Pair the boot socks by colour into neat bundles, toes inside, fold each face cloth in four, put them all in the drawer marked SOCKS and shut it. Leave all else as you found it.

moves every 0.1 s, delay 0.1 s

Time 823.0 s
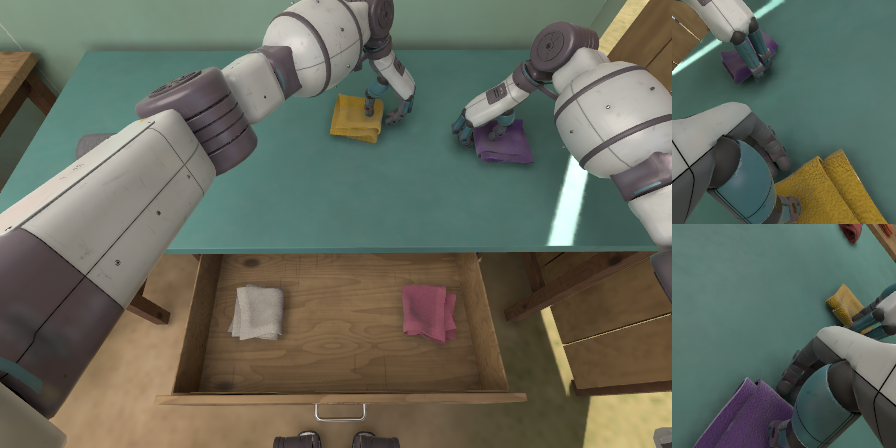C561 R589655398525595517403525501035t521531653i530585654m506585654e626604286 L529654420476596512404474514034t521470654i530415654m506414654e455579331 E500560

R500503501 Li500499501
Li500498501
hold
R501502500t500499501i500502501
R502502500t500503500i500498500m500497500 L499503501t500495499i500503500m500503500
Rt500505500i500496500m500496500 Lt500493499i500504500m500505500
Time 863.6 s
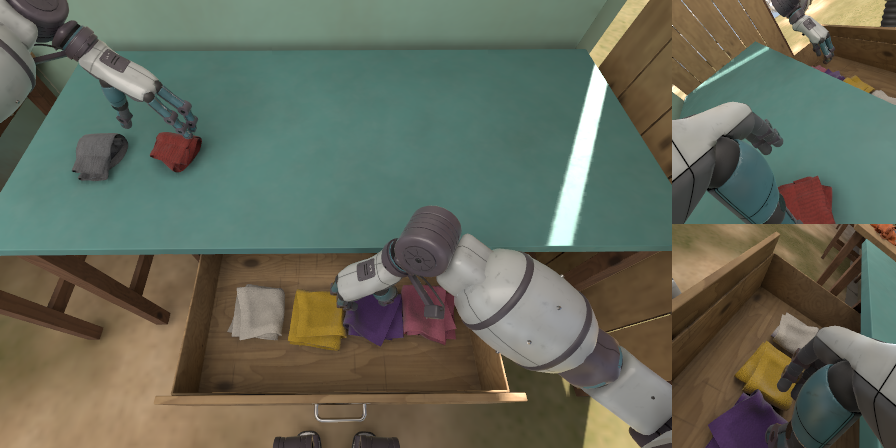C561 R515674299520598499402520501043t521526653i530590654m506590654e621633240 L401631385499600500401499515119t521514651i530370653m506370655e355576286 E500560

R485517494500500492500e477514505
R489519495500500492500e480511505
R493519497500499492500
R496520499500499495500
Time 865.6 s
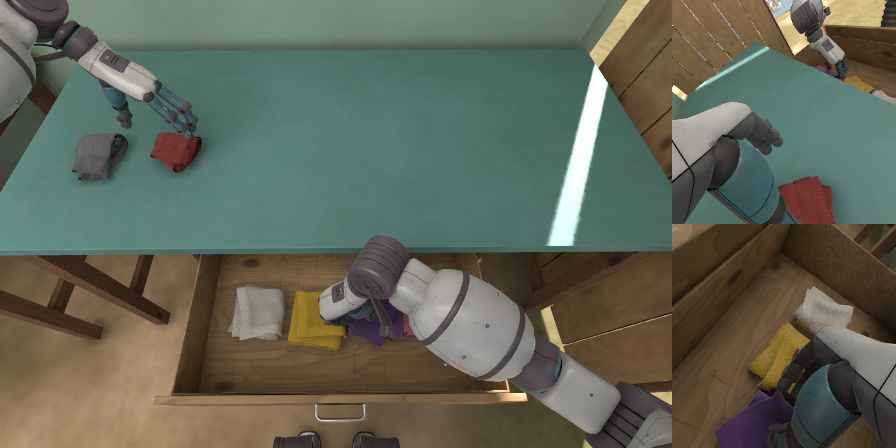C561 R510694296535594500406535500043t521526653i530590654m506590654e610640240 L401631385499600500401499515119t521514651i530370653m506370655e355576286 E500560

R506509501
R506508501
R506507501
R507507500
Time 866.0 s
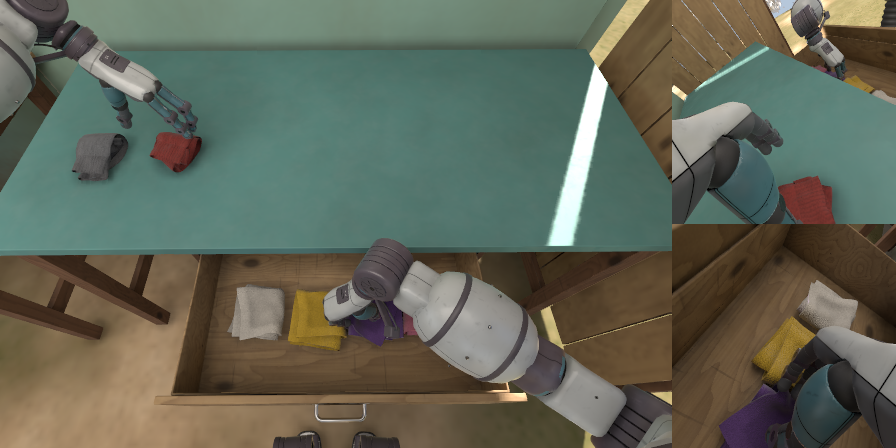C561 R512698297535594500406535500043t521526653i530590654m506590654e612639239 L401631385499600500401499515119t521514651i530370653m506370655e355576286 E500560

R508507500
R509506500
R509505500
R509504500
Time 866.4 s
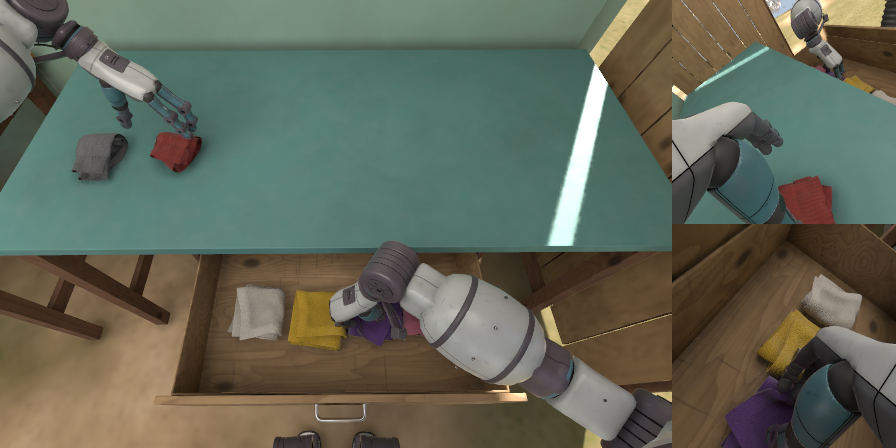C561 R516700297535594500406535500043t521526653i530590654m506590654e614638238 L401631385499600500401499515119t521514651i530370653m506370655e355576286 E500560

R509503501
R509502501
R509502501
R510502501
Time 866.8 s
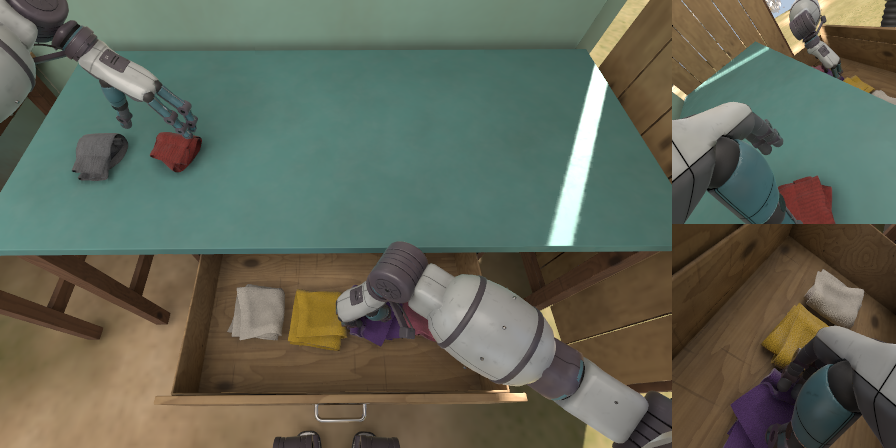C561 R520701297535594500406535500043t521526653i530590654m506590654e617636237 L401631385499600500401499515119t521514651i530370653m506370655e355576286 E500560

R509501501
R508501501
R506501501
R504500500m500500501
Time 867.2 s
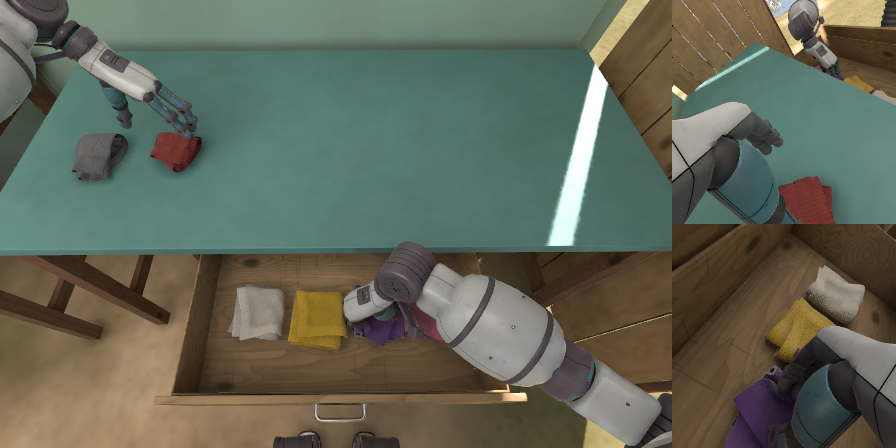C561 R523702297535594500406535500043t521526653i530590654m506590654e620635236 L401631385499600500401499515119t521514651i530370653m506370655e355576286 E500560

R502500500
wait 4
Rm500500499
hold
hold
hold
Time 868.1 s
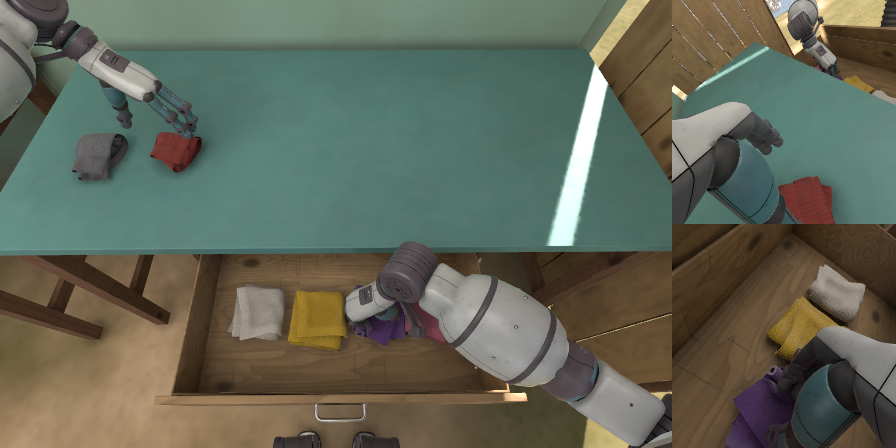C561 R524702297535594500406535500044t521526653i530590655m506590654e620634236 L401631385499600500401499515119t521514651i530370653m506370655e355576286 E500560

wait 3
Ri499499501
hold
Rm501499501
hold
hold
Ri501500499
hold
Ri501501499m499500500
hold
Ri500501500m499500499
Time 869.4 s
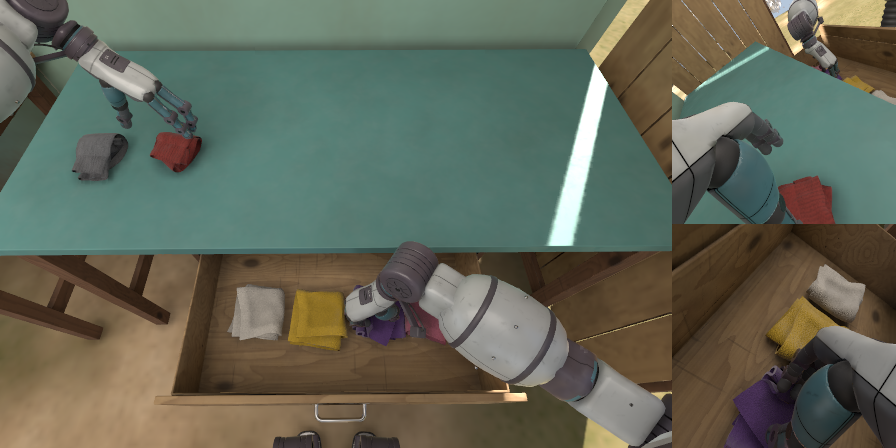C561 R524702297535594500406535500043t521526653i530590654m506589654e620634236 L401631385499600500401499515119t521514651i530370653m506370655e355576286 E500560

hold
Rm500501499
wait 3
R499497500m500500501
R499494500
R498490500
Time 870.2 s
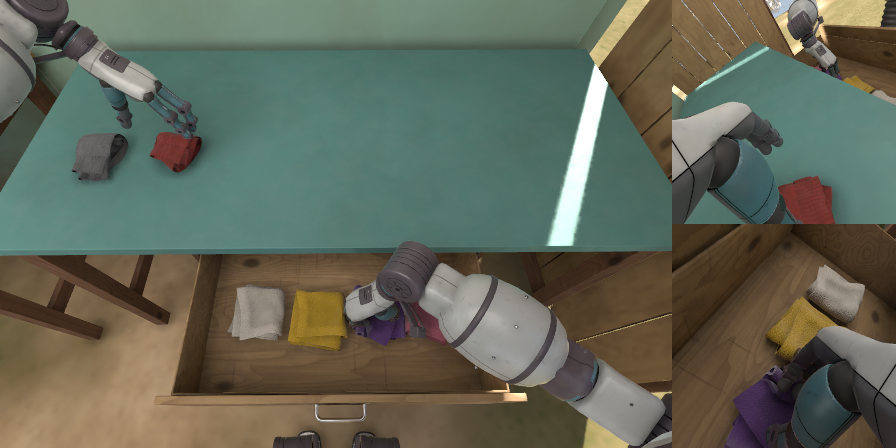C561 R523700297535594500406535500044t521526653i530590654m506590655e620634236 L401631385499600500401499515119t521514651i530370653m506370655e355576286 E500560

R498487499500501500500
R498485497
R500486495
R501486493
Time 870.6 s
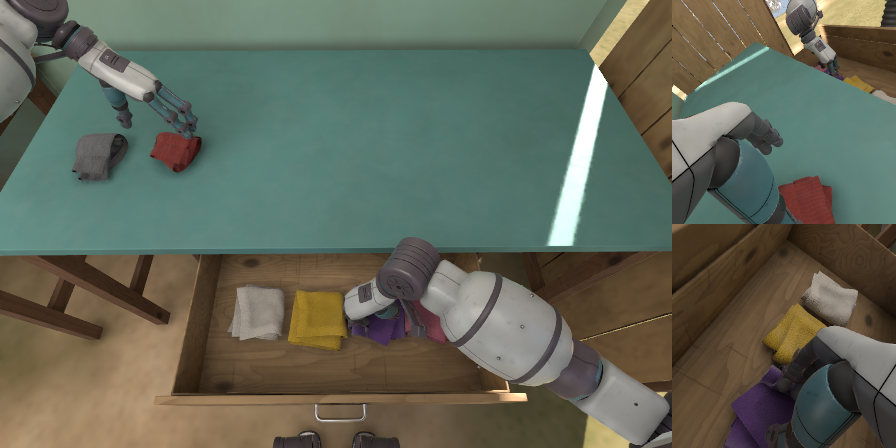C561 R523694296535594500406535501044t521526653i530590654m506590655e621634237 L401631385499600500401499515119t521514651i530370653m506370655e355576286 E500560

R502487491
R503490490
R503494490
R504496489
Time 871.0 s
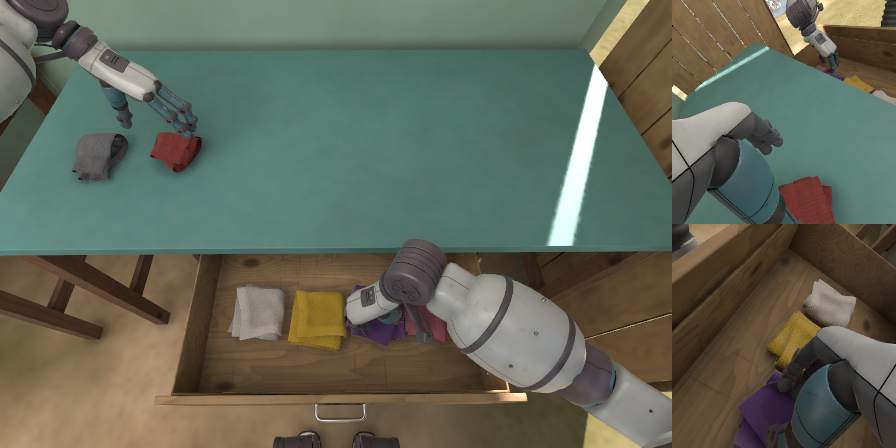C561 R524690292535594500406535501044t521526653i530590654m506590655e623632235 L401631385499600500401499515119t521514651i530370653m506370655e355576286 E500560

R506497489
R508498488
R509498488
R509499489
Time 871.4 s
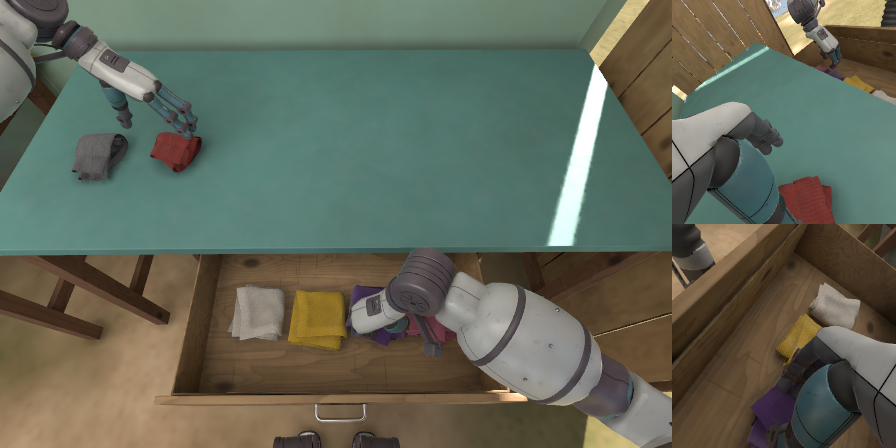C561 R527689287535594500406535501044t521526653i530590654m506590655e627630231 L401631385499600500401499515119t521514651i530370653m506370655e355576286 E500560

R508499490
R506500493
R504500495
hold
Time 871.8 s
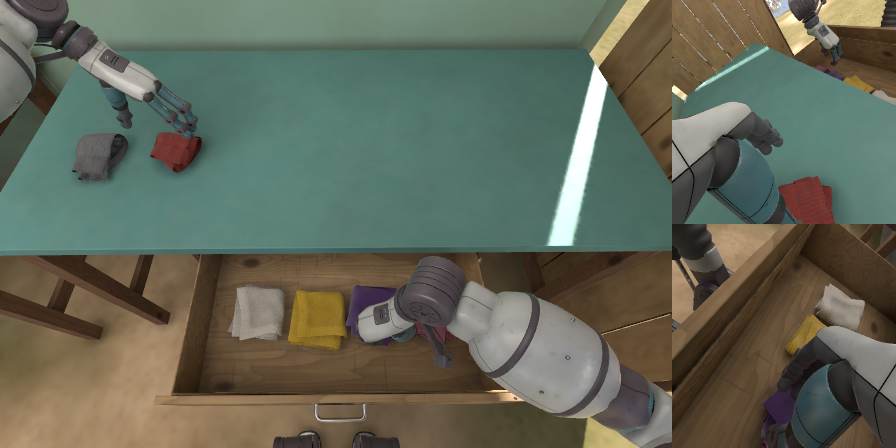C561 R530689284535594500406535501044t521526653i530590654m506590655e631627229 L401631385499600500401499515119t521514651i530370653m506370655e355576286 E500560

hold
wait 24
R501501499
R502503498
R503505498e500500494
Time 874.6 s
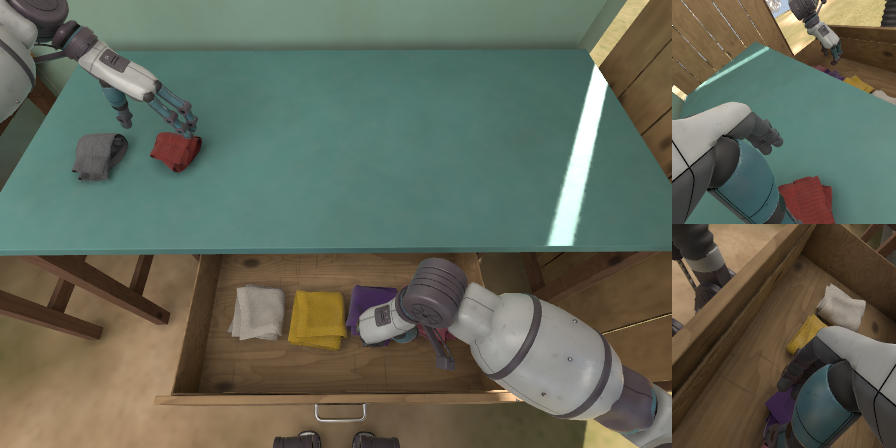C561 R530689284535594500406535501044t521526653i530590654m506590655e631627228 L401631385499600500401499515119t521514651i530370653m506370655e355576286 E500560

R503505498
R502505498
R502505498 L500500500
R503505498
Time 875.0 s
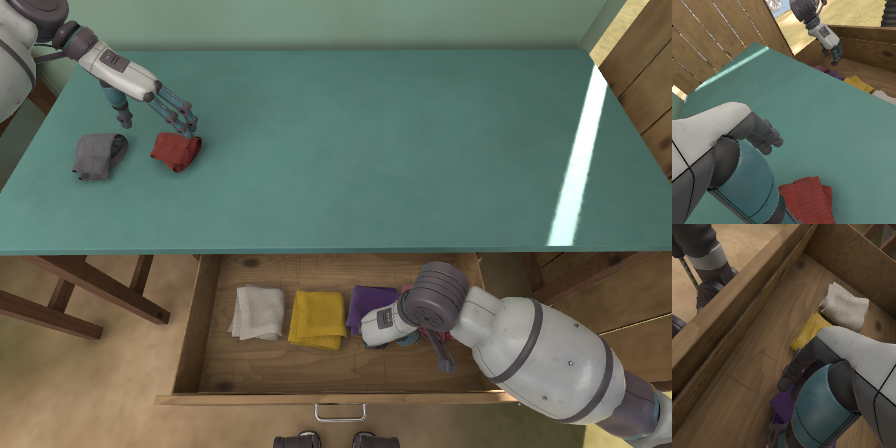C561 R531691283535594499406535501044t521526653i530590654m506590655e631627226 L401632385499600500401499515119t521514651i530370653m506370655e355576286 E500560

R503505498
R502505498
R502505498500499500500
R502505498
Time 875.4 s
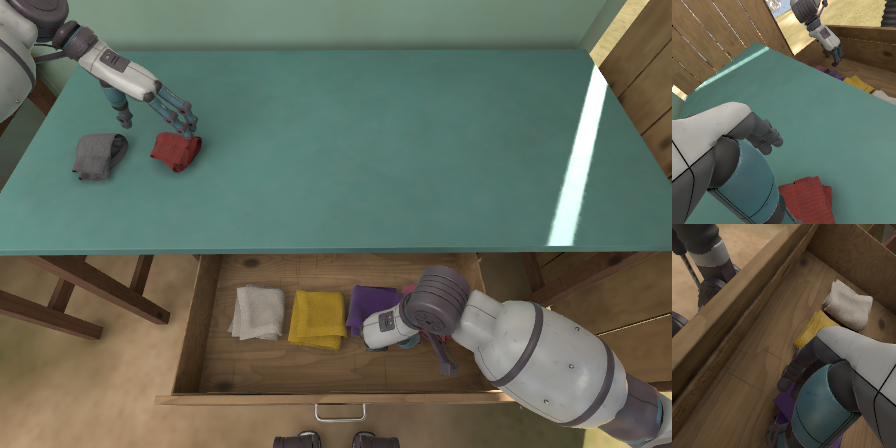C561 R532693282535594499406535501044t521526653i530590654m506590655e632626225 L401631385499600500401499515119t521514651i530370653m506370655e355576286 E500560

R502505498
R501505498
R501505499
R501506499
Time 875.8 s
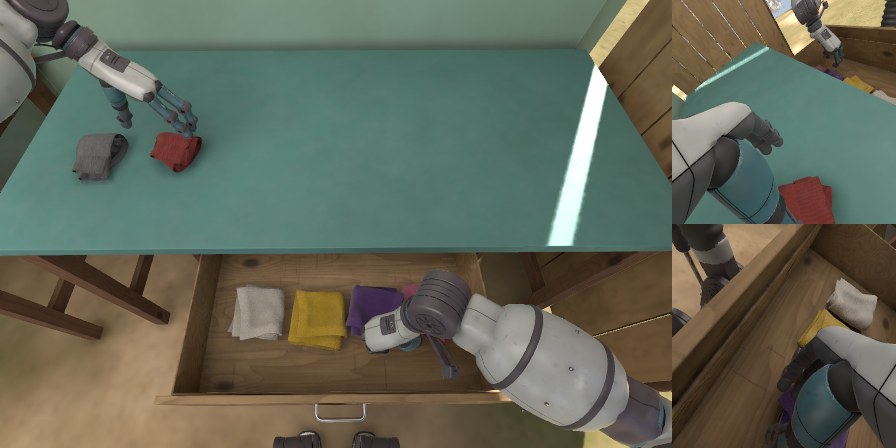C561 R533696281535594500406535500044t521526653i530590654m506590655e632626224 L401631385499600500401499515119t521514651i530370653m506370655e355576286 E500560

R502506499
R502505499
R501505500
R500506500
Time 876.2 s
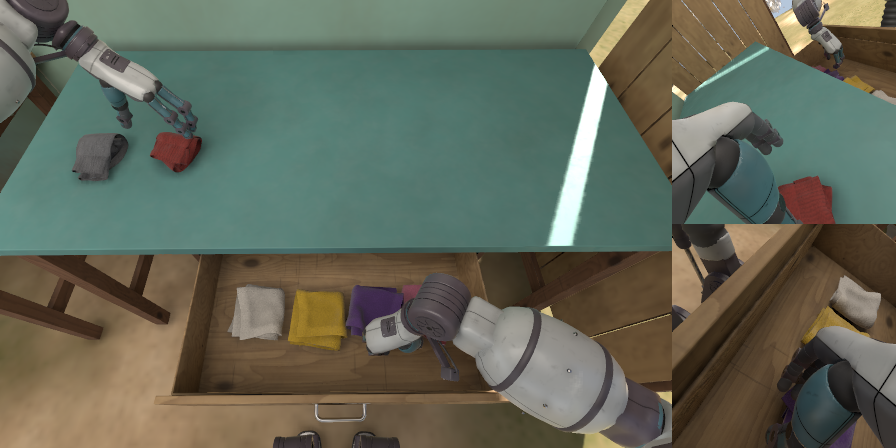C561 R534698281535594500406535500044t521526653i530590654m506590655e633626224 L401631385499600500401499515119t521514651i530370653m506370655e355576286 E500560

R500506499
R501505499
R501506500
R501506500
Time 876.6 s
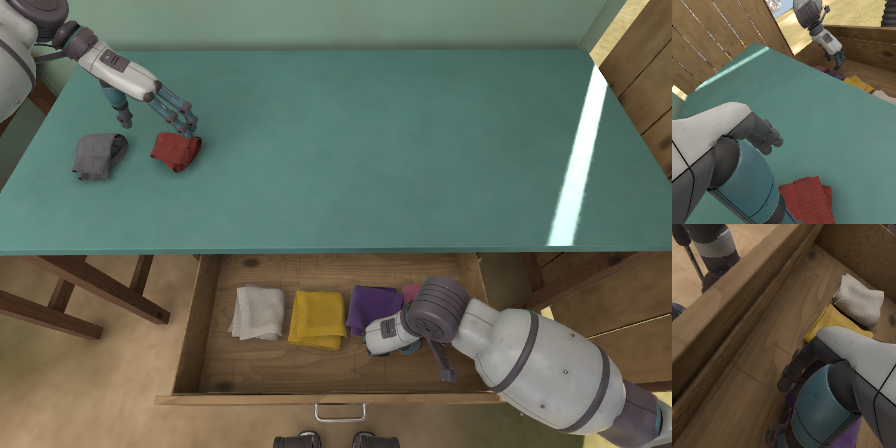C561 R534700280535594500406535500044t521526653i530590654m506590655e632626223 L401631385499600500401499515119t521514651i530370653m506370655e355576286 E500560

R500506499
R500505499
R500506500
R501506500
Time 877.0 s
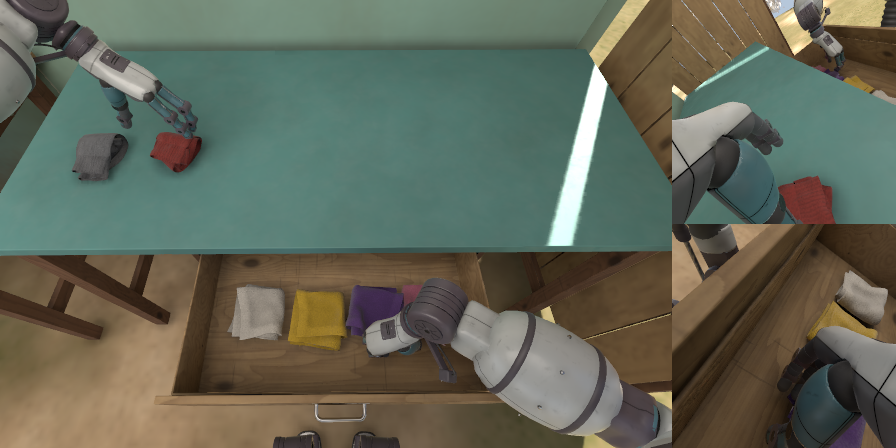C561 R534703280535594500406535500044t521526653i530590654m506590655e632627223 L401631385499600500401499515119t521514651i530370653m506370655e355576286 E500560

R501506500
R500506500
R500505500
R500504500
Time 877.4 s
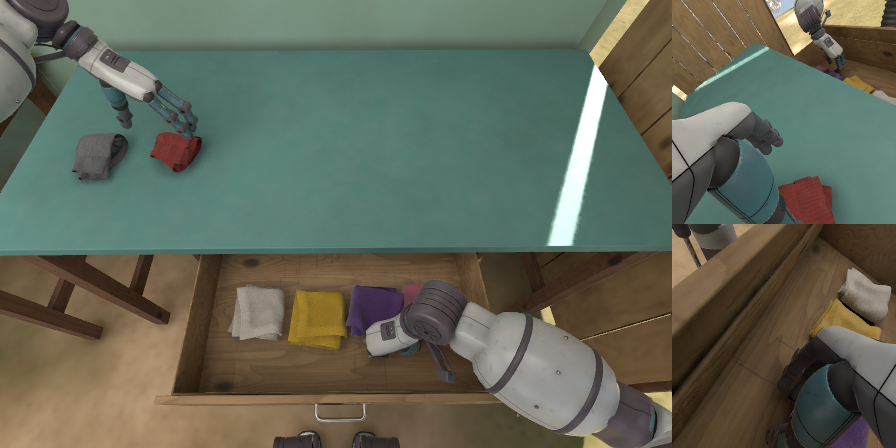C561 R534706280535594500406535500044t521526653i530590654m506590655e631627222 L401631385499600500401499515119t521514651i530370653m506370655e355576286 E500560

R500503500
hold
hold
hold
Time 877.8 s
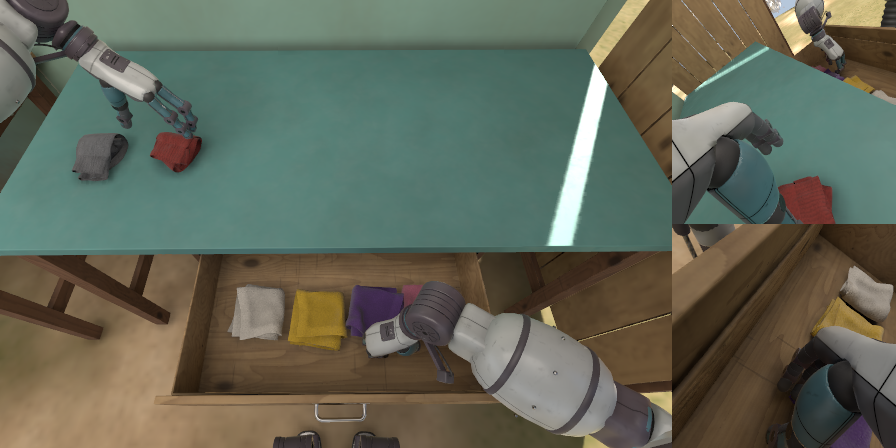C561 R534706280535594500406535500044t521526653i530590654m506590654e631627222 L401631385499600500401499515119t521514651i530370653m506370655e355576286 E500560

hold
hold
hold
hold
Rm500500499
hold
hold
hold
hold
Rm501501501
hold
hold
hold
Rm499500500
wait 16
Rm501499501
hold
hold
hold
hold
Rm499501499
hold
R502500500
R504500500
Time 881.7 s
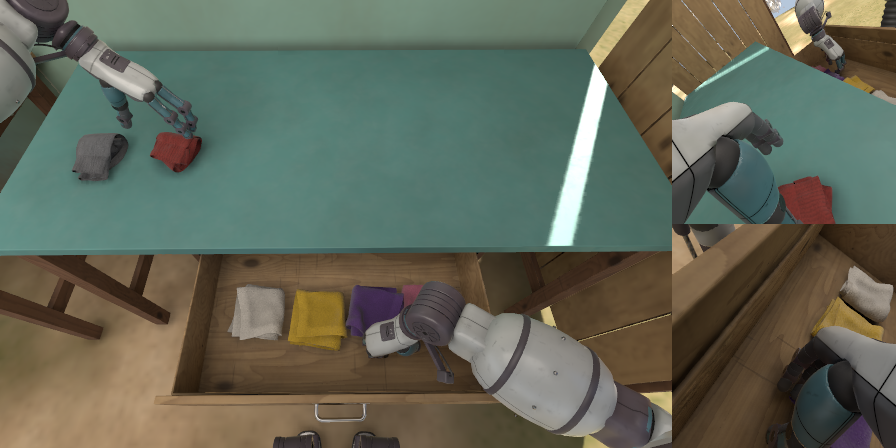C561 R535706280535594500406535500043t521526653i530590654m506590654e632627222 L401631385499600500401499515119t521514651i530370653m506370655e355576286 E500560

R505500500
R506500501
R506500501
R506500501
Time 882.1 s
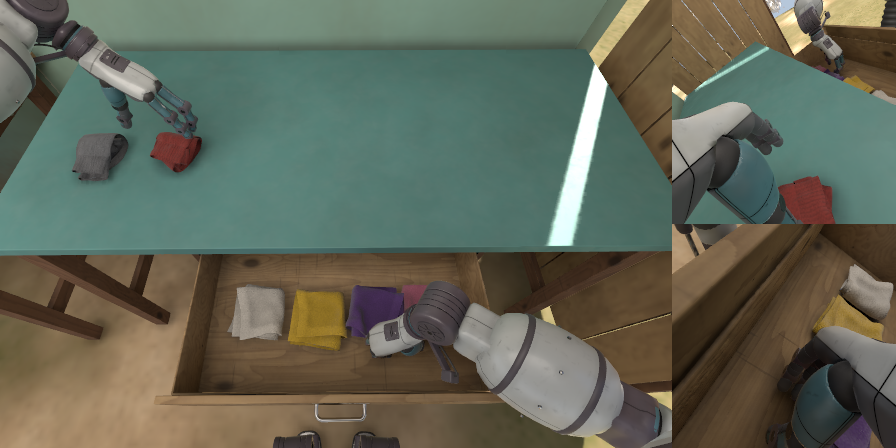C561 R537706281535594500406535500044t521526653i530590654m506590654e633625222 L401631385499600500401499515119t521514651i530370653m506370655e355576286 E500560

R507500501
R507500502
R506500502
R505499502
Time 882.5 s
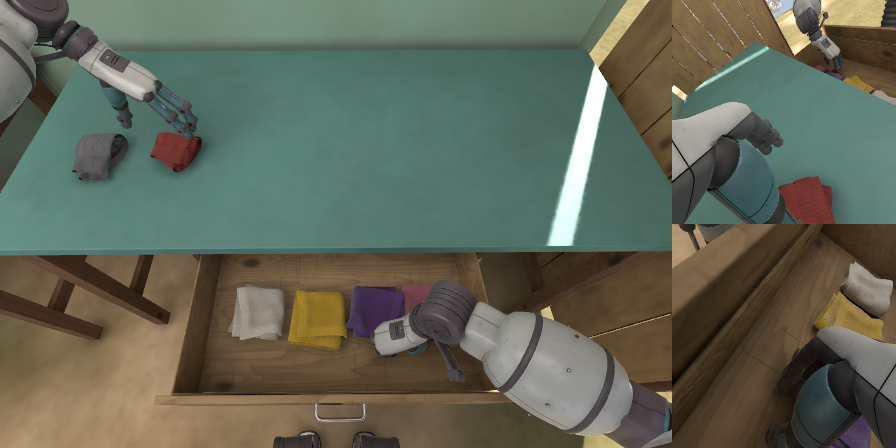C561 R540706281535594500406535500044t521526653i530590654m506590654e635624222 L401631385499600500401499515119t521514651i530370653m506370655e355576286 E500560

R504498503
R503497504
R502497505
R502496505
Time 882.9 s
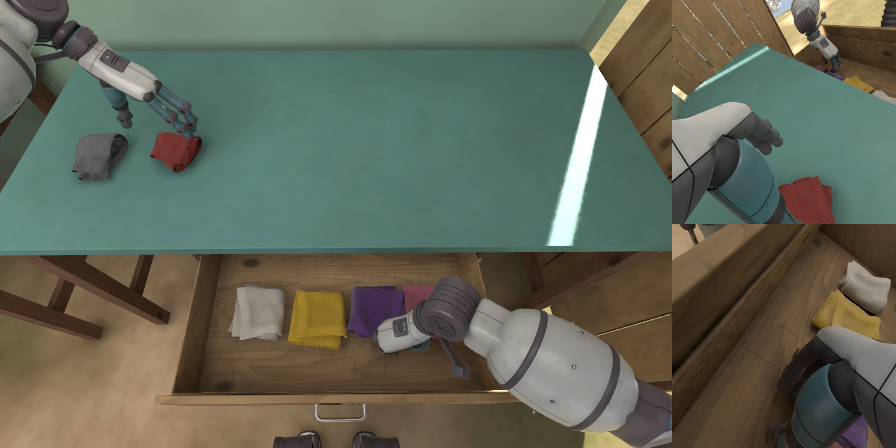C561 R541705283535594500406535500044t521526653i530590654m506590654e636623223 L401631385499600500401499515119t521514651i530370653m506370655e355576286 E500560

R502495504
R501495504
R501495503
R500495502
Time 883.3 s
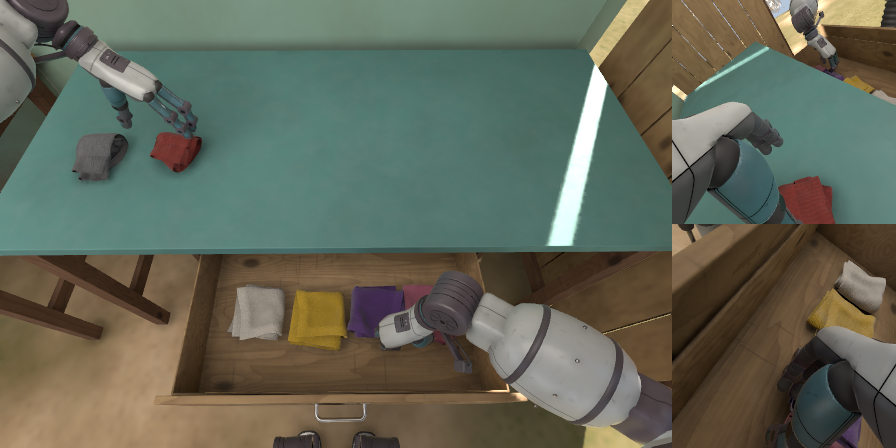C561 R542703284535594500406535500044t521526653i530590654m506590654e637622224 L401631385499600500401499515119t521514651i530370653m506370655e355576286 E500560

R500494502
R500494502
R501495502
R501496501
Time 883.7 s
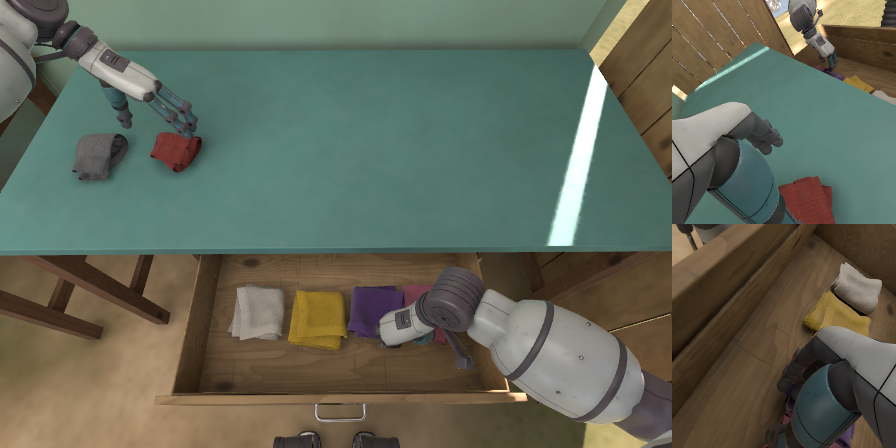C561 R542701285535594500406535500044t521526653i530590654m506590654e637622225 L401631385499600500401499515119t521514651i530370653m506370655e355576286 E500560

R500497501
hold
R500499500
hold
R500500500
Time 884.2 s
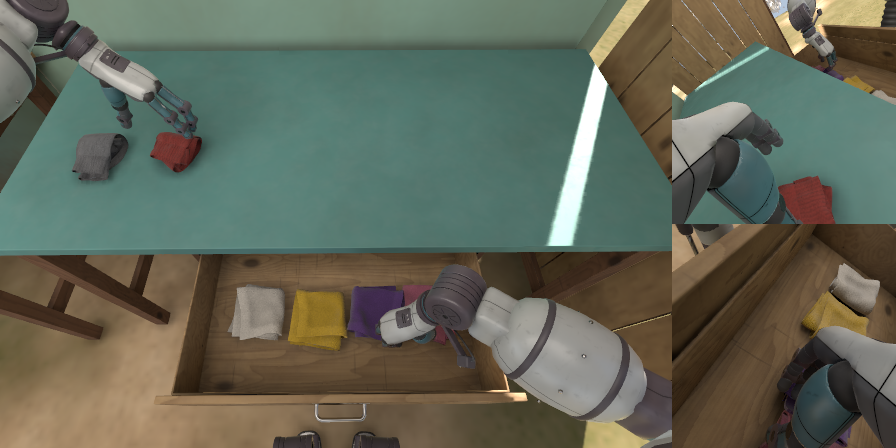C561 R542700285535594500406535500044t521526653i530590654m506590654e637621225 L401631385499600500401499515119t521514651i530370653m506370655e355576286 E500560

hold
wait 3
R500494501
R500486501
R500477503
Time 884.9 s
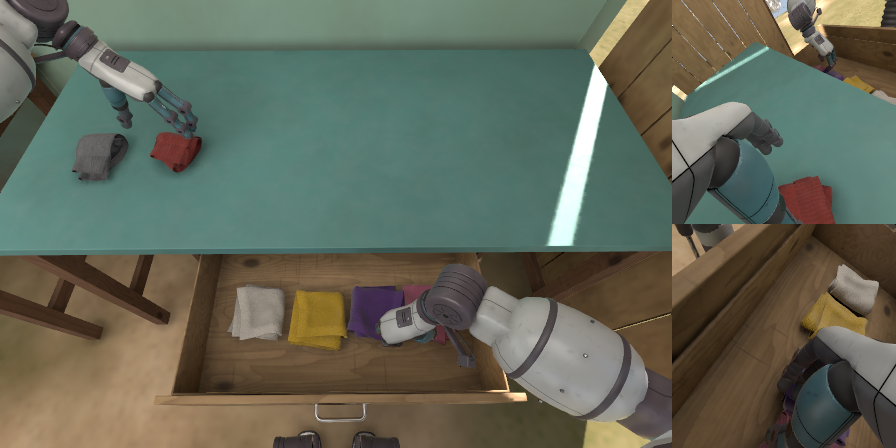C561 R542697286535594500406535500044t521526653i530590654m506590654e638621225 L401631385499600500401499515119t521514651i530370653m506370655e355576286 E500560

R500471504
R501468506
R503468506500500501500
R505468507
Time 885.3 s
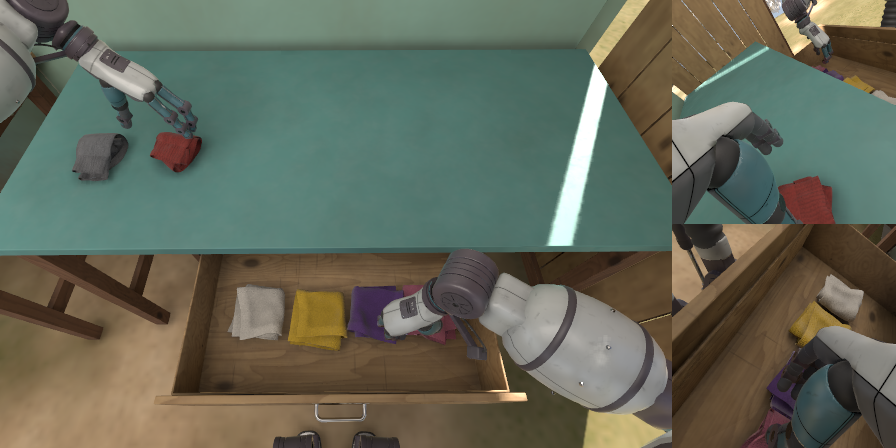C561 R542684288534594500406534500044t521526653i530590654m506590654e641617229 L401631385499600500401499515119t521514651i530370653m506370655e355576286 E500560

R507467508500500501500
R509468509500500502500
R511469510499500502500e511486505
R513470509499500502500e512485505
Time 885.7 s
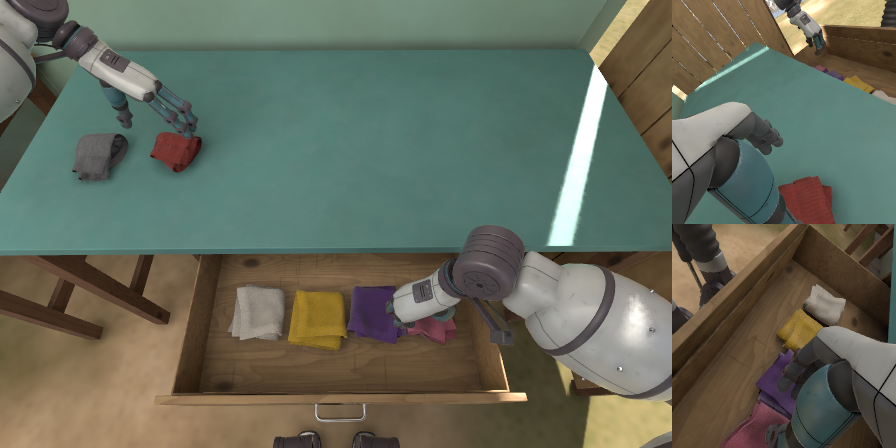C561 R546670292532595500405532500044t521526653i530590654m506590654e646611232 L401632385499600500401499515119t521514651i530370653m506370655e355576286 E500560

R514471509
R514473507500500501500
R515474507500501502500
R518476506
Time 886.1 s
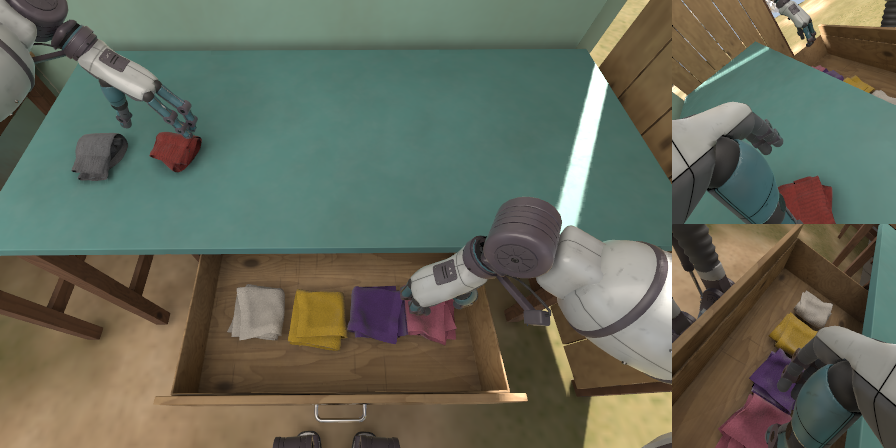C561 R552658295529596500404529501044t521526653i530590654m506590654e652603233 L401631385499600500401499515119t521514651i530370653m506370655e355576286 E500560

R520477506500500502500
R522478506
R525479505499500502500
R528480505
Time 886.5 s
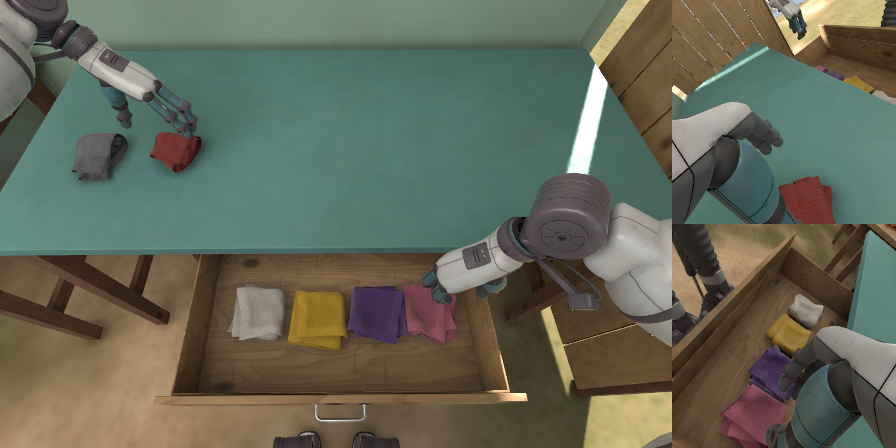C561 R561648297527596500404527501044t521526653i530590654m506590654e660589231 L401631385499600500401499515119t521514651i530370653m506370655e355576286 E500560

R529481504500500502500
R527484504
R523487503500500501500
R517491502
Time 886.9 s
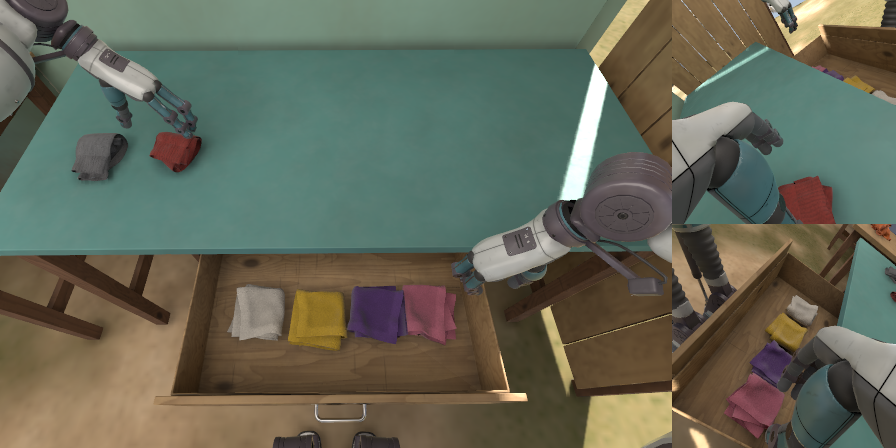C561 R572641299524597500403524501044t521526653i530590654m506590654e667571228 L401631385499600500401499515119t521514651i530370653m506370655e355576286 E500560

R512495501
R506498501
hold
hold
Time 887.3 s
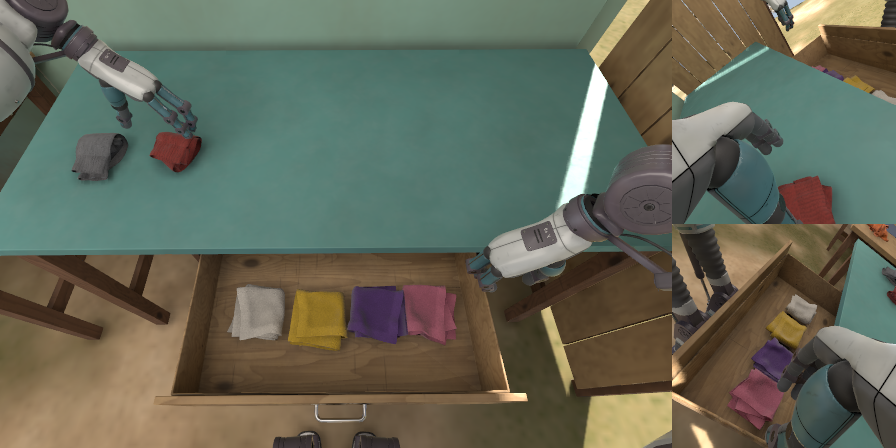C561 R576640299524597500403524501044t521526653i530590654m506590654e669565227 L401631385499600500401499515119t521514651i530370653m506370655e355576286 E500560

hold
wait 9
R501500500
hold
R500500500
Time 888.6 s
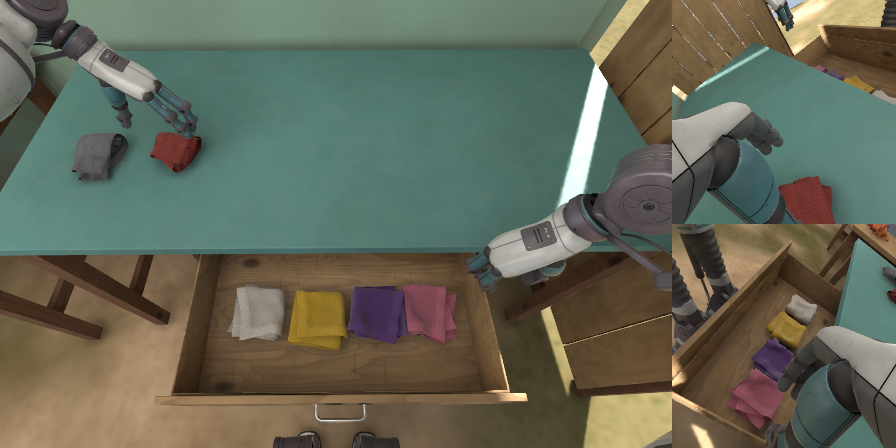C561 R576640299524597500403524501044t521526653i530590654m506590654e669565227 L401631385499600500401499515119t521514651i530370653m506370655e355576286 E500560

hold
hold
hold
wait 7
L500500501500497500500
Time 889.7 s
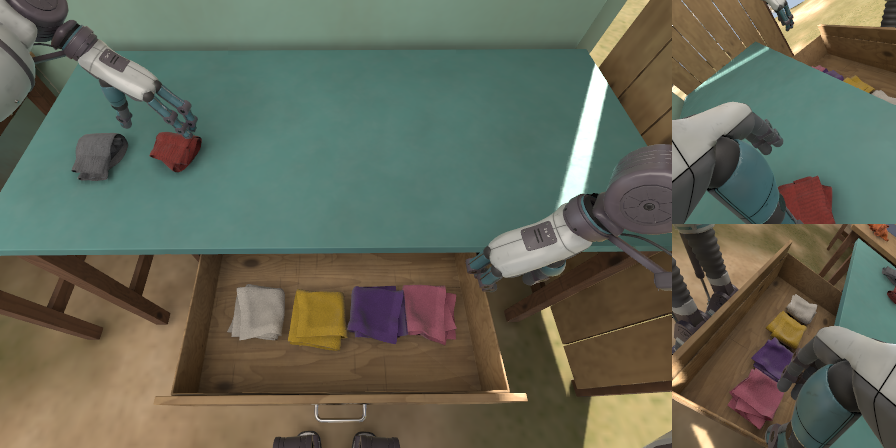C561 R576640299525597500403525501044t521526653i530590654m506590654e669565227 L401631385499600500401499515119t521514651i530370653m506370655e355576286 E500560

L499501502500494499500
L499501502500490499500e494497492
L499502503501487500500
L499502503501485500500
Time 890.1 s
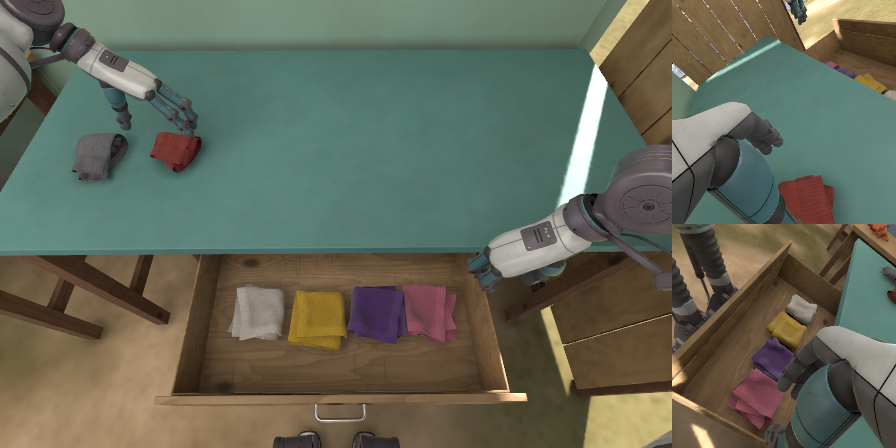C561 R576640300525597500403525501044t521526653i530590654m506590654e669566227 L400632386500600500400500501119t521514651i530370653m506370655e353575283 E500560

L499504503500485500500
L498503504500485500500
L499502504501485499500
L499503502501485499500
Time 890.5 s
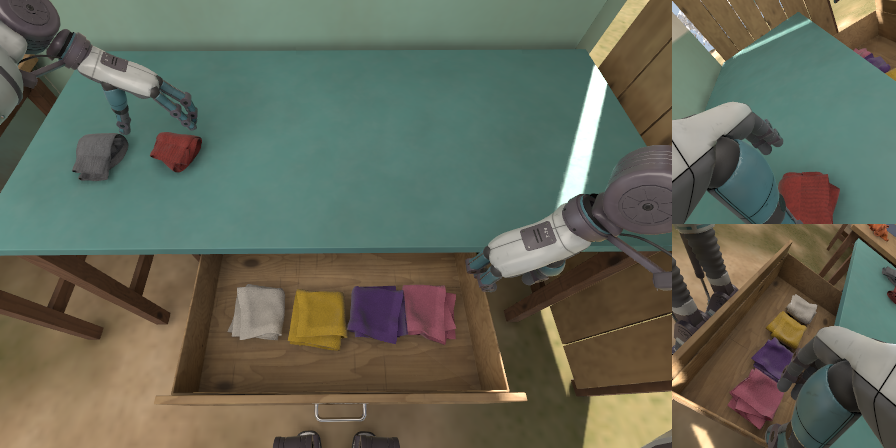C561 R576640300524597500403524501044t521526653i530590654m506590654e669566227 L400633388500600500402500479119t521514651i530370653m506370655e350576278 E500560

L498504502500485500500
L499504502500485500500
L500504502501485499500
L500504502501485499500
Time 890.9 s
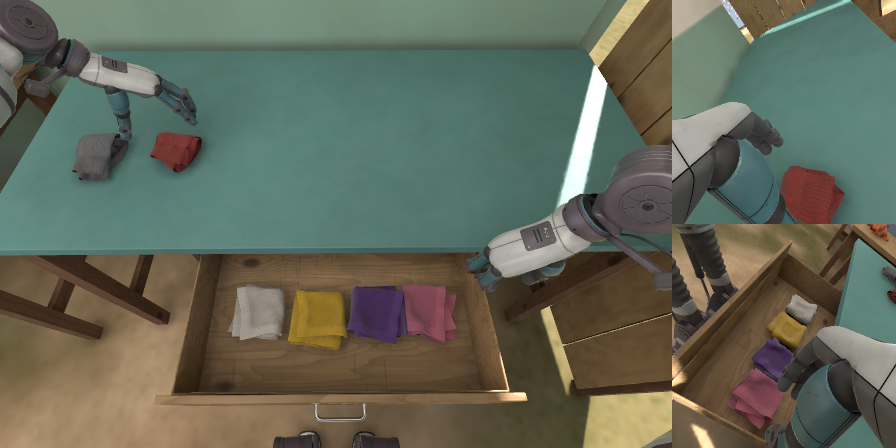C561 R576640300524597500403524501044t521526653i530590654m506590654e669566227 L399635389500600500408500460119t521514651i530370653m506370655e348576275 E500560

L499503503501485500500e492495490
L499504502500485500500
L499504502500485500500
L500505502501485500500
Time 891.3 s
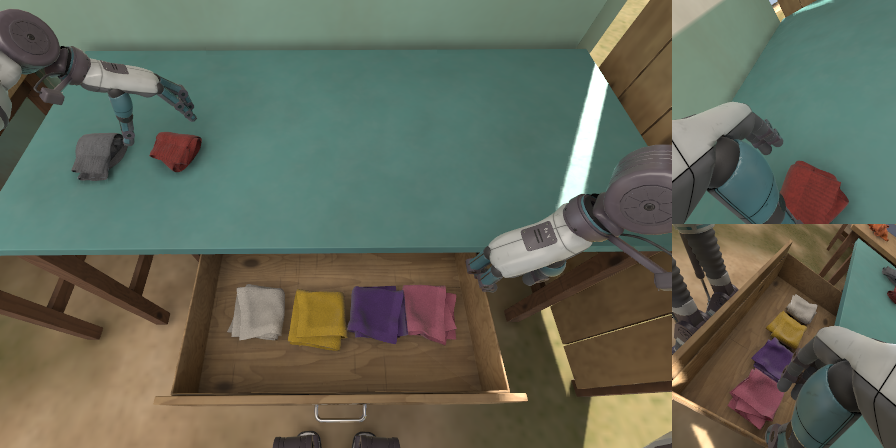C561 R576640299524597500403524501044t521526653i530590654m506590654e669565227 L399636390500600500422500438119t521514651i530370653m506370655e344574270 E500560

L500506502501485500500
L499506501500485500500
L500505502500485500500
L500506502501485500500
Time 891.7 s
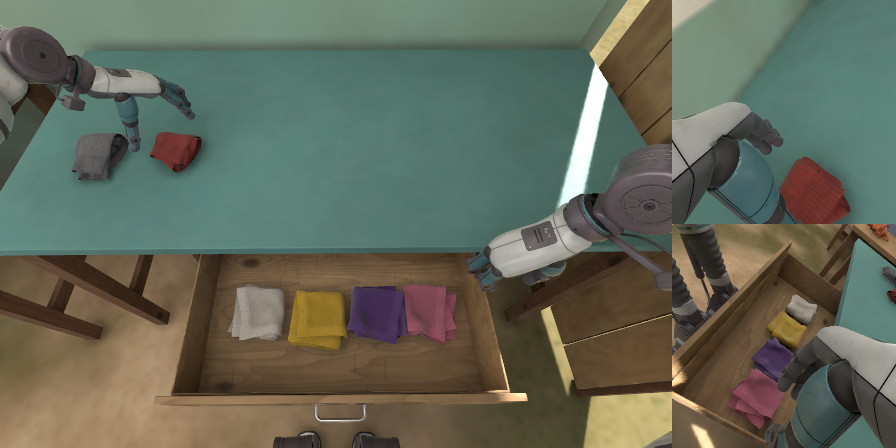C561 R576640299524597500403524501044t521526653i530590654m506590654e669565227 L399638391500600500438500422119t521514651i530370653m506370655e343573267 E500560

L500506502501485500500
L499505501500487500500
L500505501500489500500
L500504500500492500500
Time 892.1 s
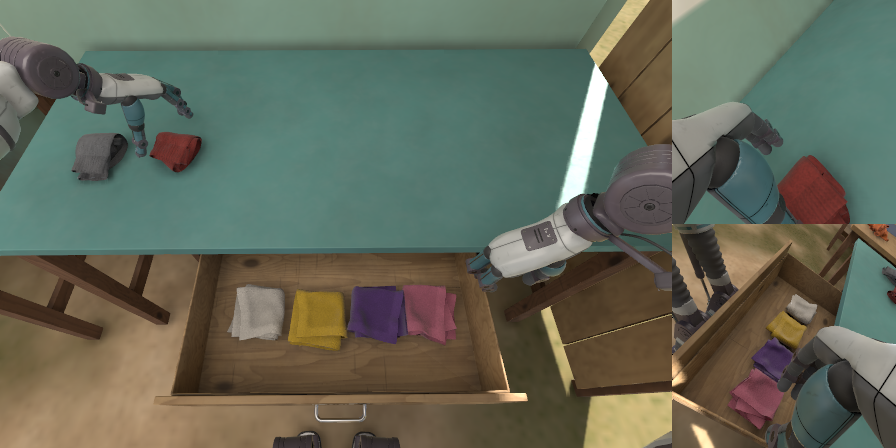C561 R576640299524597500403524501044t521526653i530590654m506590654e669565227 L399641391500600500454500411119t521514651i530370653m506370655e342574265 E500560

L500503500500495500500
hold
hold
hold
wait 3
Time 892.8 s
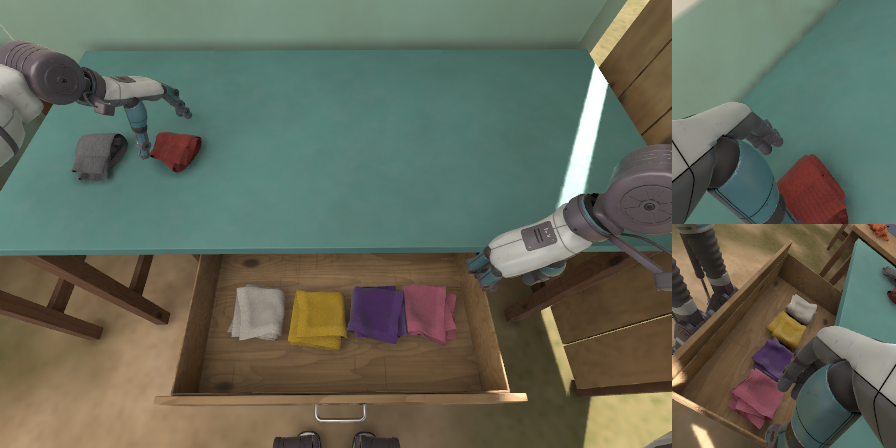C561 R576640299525597500403525501044t521526653i530590654m506590654e669565227 L399642391500600500458500409119t521514651i530370653m506370655e342574265 E500560

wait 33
L500503500
L500506500e500498501
L500510500500499501500
L500512500
L501515499
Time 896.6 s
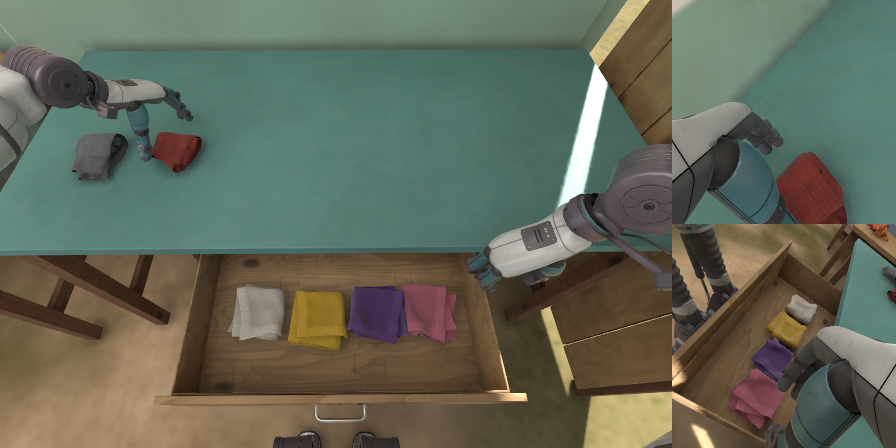C561 R576640299525597500403525501044t521526653i530590654m506590654e669566227 L399645391499600500459500409119t521514651i530370653m506370655e342574265 E500560

L500515500
L500515500
L500515500
L500512500
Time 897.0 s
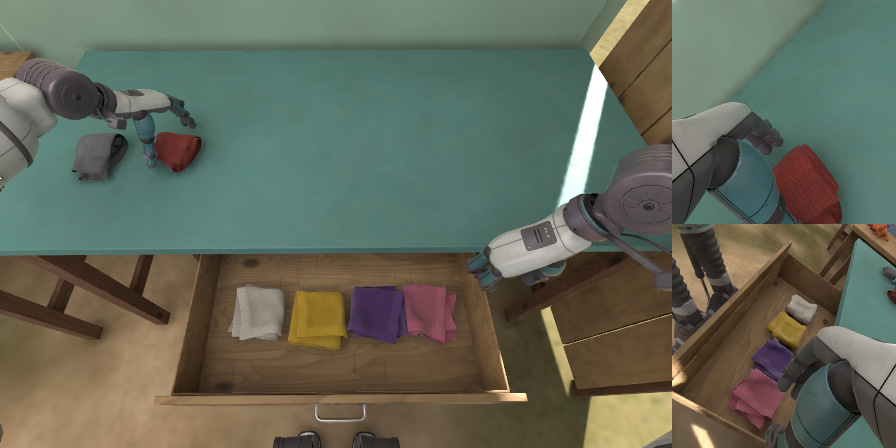C561 R576640299525597500403525501044t521526653i530590654m506590654e669565227 L399650391499600500459500409119t521514651i530370653m506370655e343576265 E500560

L500510500
L500508500
L500506500
hold
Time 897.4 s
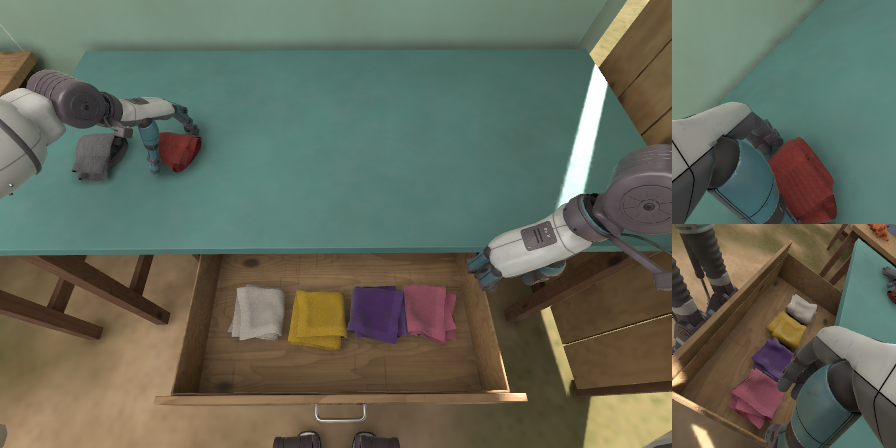C561 R576640299525597500403525501044t521526653i530590654m506590654e669565227 L399655391499600500459500409119t521514651i530370653m506370655e344578265 E500560

hold
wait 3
Lt500496502i500502501
Lt500493502i500508502m500504500
L500499500t500490501i500511501m500507499
